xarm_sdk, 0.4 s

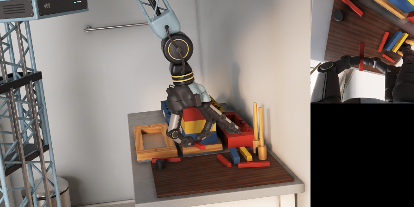R 680 -189 103, 9 8 -99, 71 70 13, 5, tips 0 -17 158, 30 114 165, 0 11 160, -30 117 163. Base. Camera 1042 -1423 537, -35 91 -24, 94 33 -9
arm.set_servo_cartesian([680.0, -189.0, 103.3, 172.8, 0.3, 134.6])
arm.set_gripper_position(28)
arm.move_thumb(0.0, -17.0, 157.7)
arm.move_index(30.3, 114.4, 165.0)
arm.move_middle(0.0, 11.3, 159.6)
arm.move_ring(-30.3, 117.5, 163.3)
base.move(0.0, 0.0, 0.0)

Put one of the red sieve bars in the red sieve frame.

arm.set_servo_cartesian([697.6, -160.6, 222.7, 172.7, -0.2, 140.7])
arm.set_gripper_position(17)
arm.move_thumb(0.0, -15.8, 157.9)
arm.move_index(30.3, 114.1, 165.2)
arm.move_middle(0.0, 9.8, 158.5)
arm.move_ring(-30.3, 119.6, 162.0)
